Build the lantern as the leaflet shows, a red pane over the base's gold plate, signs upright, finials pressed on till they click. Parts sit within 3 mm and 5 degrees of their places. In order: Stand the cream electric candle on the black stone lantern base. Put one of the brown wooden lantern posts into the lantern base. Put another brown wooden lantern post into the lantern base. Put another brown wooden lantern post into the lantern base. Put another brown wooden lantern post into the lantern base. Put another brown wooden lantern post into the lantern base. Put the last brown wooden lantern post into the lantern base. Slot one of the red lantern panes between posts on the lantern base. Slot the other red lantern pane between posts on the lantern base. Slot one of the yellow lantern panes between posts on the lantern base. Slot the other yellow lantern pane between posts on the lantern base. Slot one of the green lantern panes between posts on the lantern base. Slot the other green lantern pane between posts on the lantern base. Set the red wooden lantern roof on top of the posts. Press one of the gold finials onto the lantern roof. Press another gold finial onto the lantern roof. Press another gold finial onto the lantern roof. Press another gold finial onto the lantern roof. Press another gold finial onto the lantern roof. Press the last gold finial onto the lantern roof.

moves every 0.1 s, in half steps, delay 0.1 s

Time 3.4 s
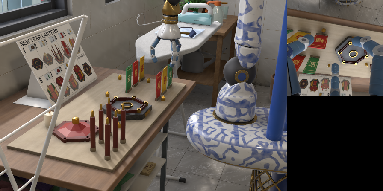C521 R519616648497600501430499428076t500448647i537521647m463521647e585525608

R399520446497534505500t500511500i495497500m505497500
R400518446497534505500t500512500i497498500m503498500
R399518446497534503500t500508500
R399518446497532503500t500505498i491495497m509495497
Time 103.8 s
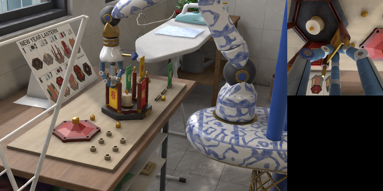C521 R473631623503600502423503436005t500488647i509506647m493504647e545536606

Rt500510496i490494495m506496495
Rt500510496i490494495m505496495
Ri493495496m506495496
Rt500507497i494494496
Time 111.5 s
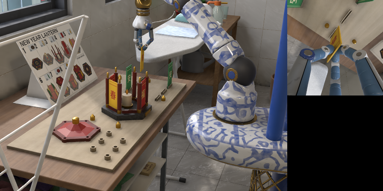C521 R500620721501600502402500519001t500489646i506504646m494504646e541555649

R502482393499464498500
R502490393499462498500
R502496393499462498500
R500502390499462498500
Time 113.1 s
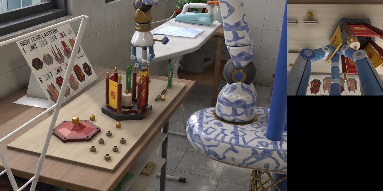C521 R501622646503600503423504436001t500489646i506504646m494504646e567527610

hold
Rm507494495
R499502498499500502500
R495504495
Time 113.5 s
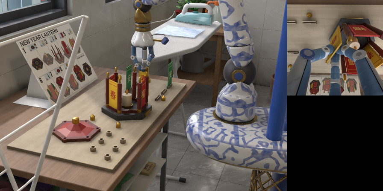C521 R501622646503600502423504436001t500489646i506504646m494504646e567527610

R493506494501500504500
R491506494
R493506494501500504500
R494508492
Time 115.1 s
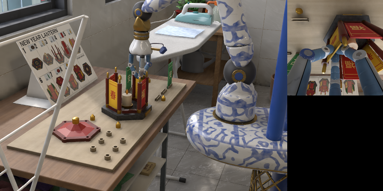C521 R498629643498600502423500436001t500489646i506504646m494504646e564528611

R500506500
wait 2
Rt500505498i495496497m505495497
Rt500502499i498499499m502498499
Rt500499500i501500500m499500500
Rt500499500i501501500m499501500
Rt500498500i502501500m498501500
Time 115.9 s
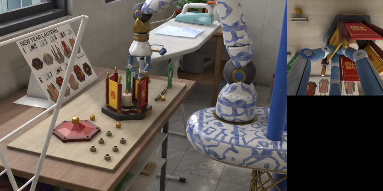C521 R498630643498600502423500436004t500487647i508505647m493505647e564528611

Rt500498500i502501500m498501500
Rt500494500i506503500m493504500
Ri507504500m493504500
Rt500497500i506503500
hold
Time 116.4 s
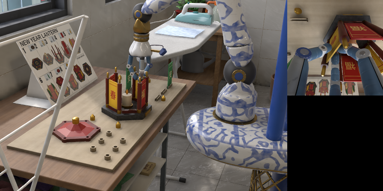C521 R498630643498600502423500436017t500482647i513508646m487508646e564528611

hold
hold
Rt500506500i496498500m504497500
hold
Rt500506500i496497500m504497500
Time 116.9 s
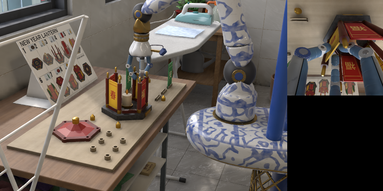C521 R498630643498600502423500436015t500485647i514508647m486508647e564528611

Rt500506500i496497500m505497500
Rt500506500i496497500m505497500
Rt500501500i495497500m503498500
Rt500500499i495497499m500500499
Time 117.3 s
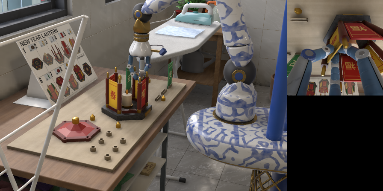C521 R498630643498600502423500436006t500490648i510506647m491506648e564528611

Ri494496499
Rt500507498i497498498m505497498
Rt500511496i494496496m509494496
Rt500511495i494495495m510494495
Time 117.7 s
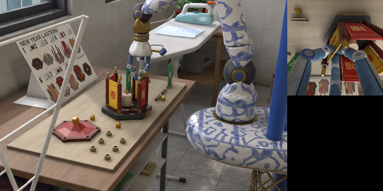C521 R498630643498600502423500436003t500490648i507505647m492506647e564528611

Ri493493495m508493495
Rt500508496
Ri493494495m508493495
hold
R500498500
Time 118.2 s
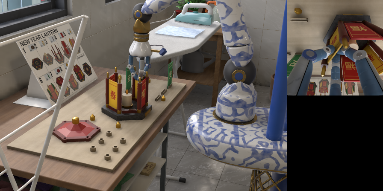C521 R498630643498600502423500436001t500491647i506506647m494506646e564528611

R502492501
hold
R500502500
R496508499
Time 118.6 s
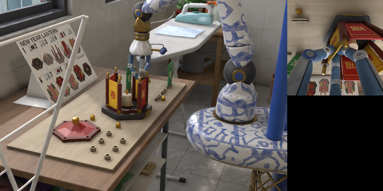C521 R498630643498600502423500436001t500491647i506506647m494506646e564528611

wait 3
Rt500505498i496497498m504496498
Rt500501500i499500500m501500500
Rt500499500i501500500m499500500
Rt500498500i501500500m499500500
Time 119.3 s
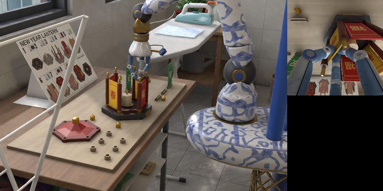C521 R498630643498600502423500436005t500489648i508507647m493507647e564528611

Rt500498499i502501499m498501499
Rt500498499i503501499m497501499
Rt500493499i508503499m492503499
Ri507503500m493503500
Ri505502501m495502501
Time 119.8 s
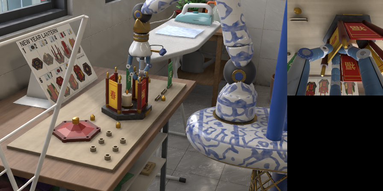C521 R498631643498600502423500436017t500483647i514509646m487509646e564528611

Rt500499500
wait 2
Rt500505500i495497500m504497500
hold
Rt500505500i495496500m504497500
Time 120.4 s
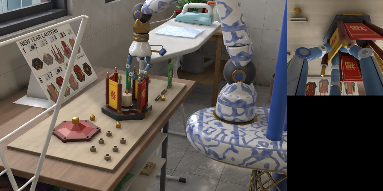C521 R498631643498600502423500436014t500485647i513508647m487508647e564528611

Rt500505500i495496500m505497500
Rt500505500i495497500m505497500
Rt500505500i494497500m505497500
Rt500500499i499499499m505496499
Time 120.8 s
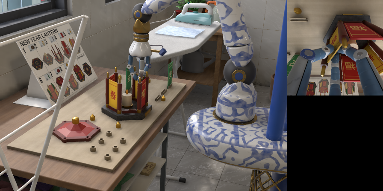C521 R498630643498600502423500436004t500490648i508506648m492506648e564528611

Rt500504498i496496497m504497497
Rt500507496i492494494m507495495
Rt500509496i491494495m507495495
Ri492494495
hold
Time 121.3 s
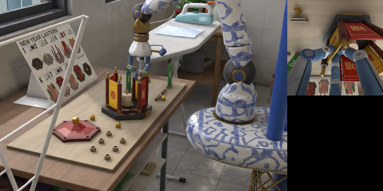C521 R498631643498600502423500436001t500490647i506505647m494505647e564528611

hold
R502498501
R503494503
R505492503
R503498503
R500506500i493493495m506494495
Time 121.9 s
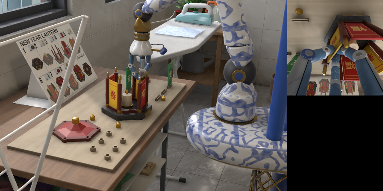C521 R499630643498600502423500436001t500490647i506505647m494505647e565528611

hold
R500502500
hold
hold
R500500500t500507497i495494497m505494497
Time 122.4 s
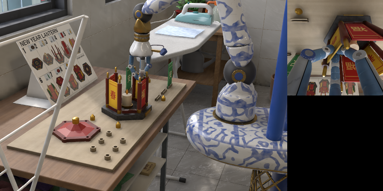C521 R498631643498600502423500436001t500490647i506504647m493504646e564528611

Rt500503499i498497499m502498499
Rt500499500i500501500m500501500
Ri501501500m499501500
Rt500499499i502501499m498501499
Rt500498499
Rt500496500i504501500m496501500
Rt500493500i508503500m493503500
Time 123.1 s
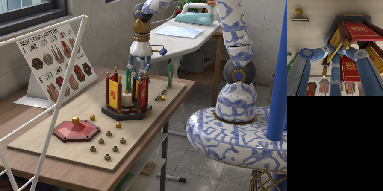C521 R498631643498600502423500436007t500487647i508506646m491506646e564528611

Rt500496500m494503501
hold
hold
hold
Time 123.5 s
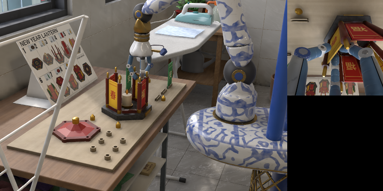C521 R498631643498600502423500436019t500482647i515509646m485509646e564528611

R500476500t500498500i502501500m498501500
R499450502500504500500
R499434510500518500500m498501500
R495436519500530500500
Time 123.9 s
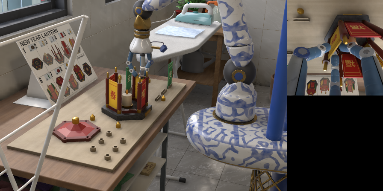C521 R498624644498600502421500438023t500480647i517510646m484510647e567527610

R488450538498538499500
R483466556498540499500
R481486570498540499500
R479500571500540500500
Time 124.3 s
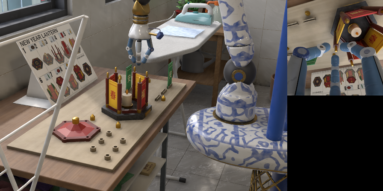C521 R496614653499600502408500461024t500480647i517510646m483510647e563529613

R478512573500540500500
R479518569500538500500
R481522570500540500500e448524525
R481522570499540502500
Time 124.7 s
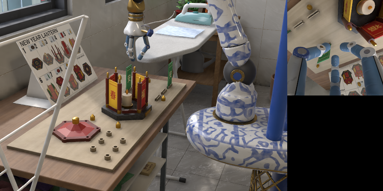C521 R492616666500600501401500486024t500480647i517510646m483510647e555532617

R479524569499540502500
R482526568500538500500
R482530566500540500500
R483532562500538500500
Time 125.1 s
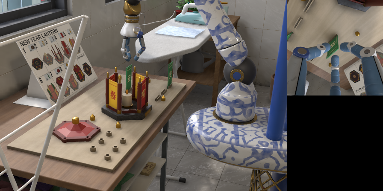C521 R488622682501600500402501518024t500480647i517510646m483510647e542541626

R488530546502526501500
R491524527501514502500
R497512510501506502500
hold
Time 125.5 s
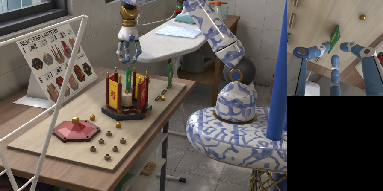C521 R485628690500600501406500534024t500480647i517510646m483510647e538545631

R500500500
hold
R500502500
R500510500
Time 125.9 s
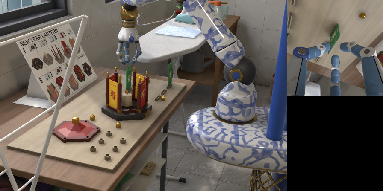C521 R485628690500600501406500535024t500480647i517510646m483510647e538545631

R501518498t500503500i498499500m503498500
R501526498t500505500i496498500m504497500
R500528500t500505500m504497500
R502524501t500505500i496498500m505497500
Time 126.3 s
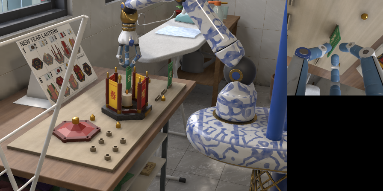C521 R485633690500600501406500535016t500484647i515508646m486508647e537546631

R500516500t500505500i496498500m505497500
R500508500t500505500i496498500m505497500
Rt500505500i496498500m505497500
Rt500500499i496497500m501500500
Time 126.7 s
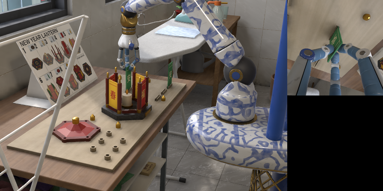C521 R485635690500600501406500535007t500489647i511507647m491506648e537547632

Rt500499499i496497500
Ri495497500
Ri495497499
Rt500504499i496497497m505496497
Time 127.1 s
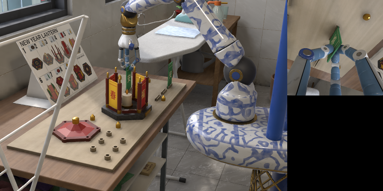C521 R485636690500600501406500535005t500488647i507505648m491506647e537547632

Rt500507497i493495494m510494495
R500496500t500507497m510494495
R500474500t500507497i493495495
R501448498500504500500
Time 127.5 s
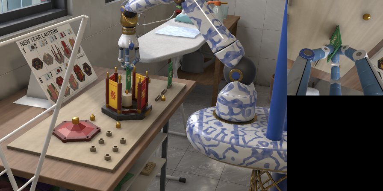C521 R485634690500600501406500535001t500489646i506504646m494504646e537546631

R503418490500512500500
R502400478498520499500
R503394457498524499500
R503402441498526499500
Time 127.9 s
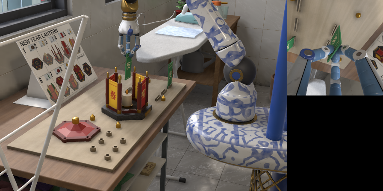C521 R486614686499600501411499546001t500489646i506504646m494504646e542541627

R505414427498526499500
R504422414498526499500
R507434405499526498500
R507440398497526497500
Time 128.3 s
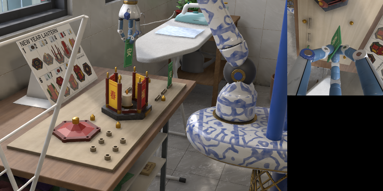C521 R486598668499600500422499562001t500489646i506504646m494504646e551534617

R505448396496526499500
R506454394498526499500
R506458392498526499500
R506458392496526499500
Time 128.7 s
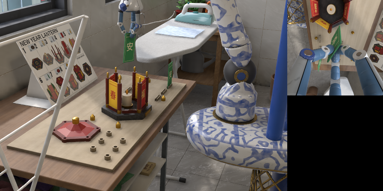C521 R488588646498600500435499576001t500489646i506504646m494504646e561529609

R507460390497526497500
R506466392497526497500
R505490398498526499500
R503520410498524499500
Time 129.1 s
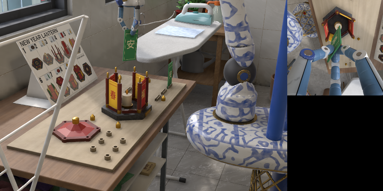C521 R489582624498600499450500587001t500489646i506504646m494504646e569526605

R502560436496524499500
R502592461496524499500
R500610484498526499500
R499612496498526501500
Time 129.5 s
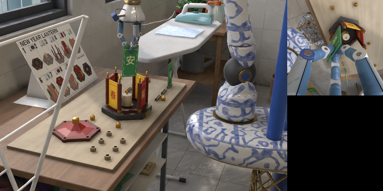C521 R489599614499600497467502594001t500489646i506504646m494504646e570526603

R498608499498524501500
R499598502498522501500
R499572502499516502500
R500544500499508502500
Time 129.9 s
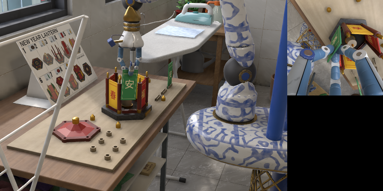C521 R489617614498600496481503598001t500489646i506504646m494504646e567527603

R502520501
R502506501500500500500
hold
hold
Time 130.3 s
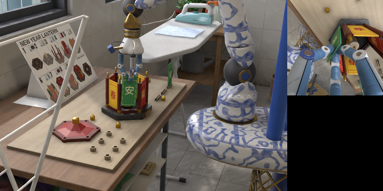C521 R489621614498600496483503598001t500489646i506504646m494504646e565527603

R498500501
R499502504501500498500
R498504508501502496500
R498506508501502496500
R497508510501502496500
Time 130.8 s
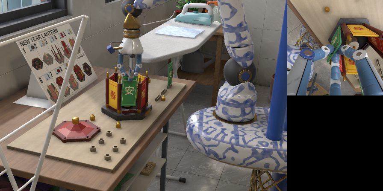C521 R489622615500600497484503599001t500489646i506504646m494504646e563528603

R497508510501502496500
R498506508501502496500
R498506508501504496500e486506492
R500506508501504496500
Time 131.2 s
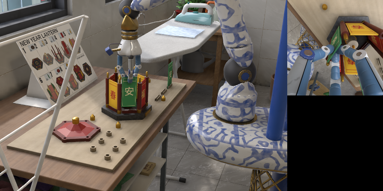C521 R489623617502600498485503599001t500489646i506504646m494504646e560529602

R498508506
R499510504501500498500
R500512500
R501512498
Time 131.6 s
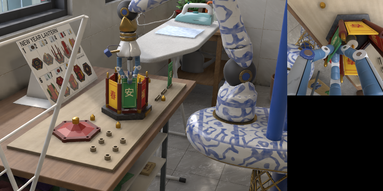C521 R488625618504600498486503599001t500489646i506504646m494504646e558530601

R502510501
R500510500
R499512502
R499512502
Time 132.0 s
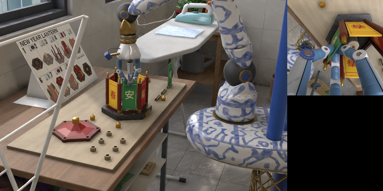C521 R489628618504600498486503599001t500489646i506504646m494504646e557530601

R499510502
R500508500
R500506500
hold
